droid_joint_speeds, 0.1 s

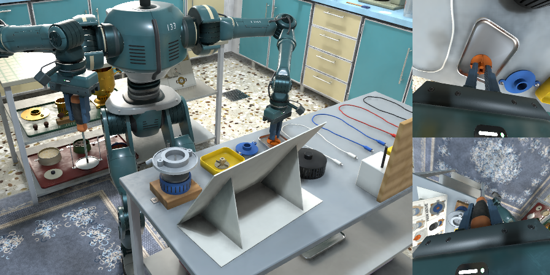R joints 117 54 -100 91 -74 102 -100, 471 -309 324, 0 0 -100, -68 -73 0, 29. L joints 95 87 -122 119 -103 66 -126, 320 394 33, 0 -1 -100, 33 -94 1, 16. Torso joints 399. Base. Camera 1437 -393 822, -78 35 -51, 40 92 2

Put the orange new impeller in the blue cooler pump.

[0.00, 0.00, 0.00, 0.00, 0.00, 0.00, 0.00, 1.00, 0.12, 0.10, 0.13, 0.11, 0.09, 0.24, -0.03, 1.00, 0.001, 0.000, 0.000, 0.00]
